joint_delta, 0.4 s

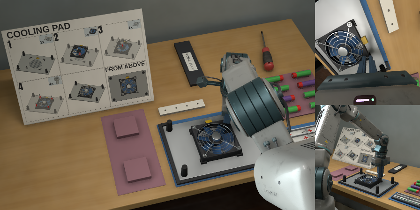R joints -53 43 -42 98 35 53 89, 548 212 48, 0 0 -100, 100 -4 0, 8. Torso joints 453. Base. Camera -353 355 1181, 64 5 -77, 7 -100 -1

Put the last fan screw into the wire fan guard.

R427555379502604549958493 B500500500
